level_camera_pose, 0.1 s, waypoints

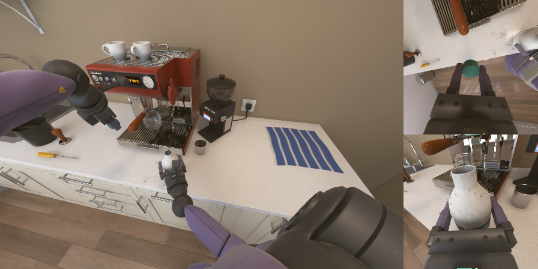R -123 437 325, -37 4 93, 93 0 37, 68. L -278 253 338, -11 90 41, 77 34 -54, 31. Camera 543, 0 67 75, 100 0 0
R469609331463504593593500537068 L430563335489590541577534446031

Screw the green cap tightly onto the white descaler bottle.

R469609331462503593593500538068 L430563335489591541577534446000
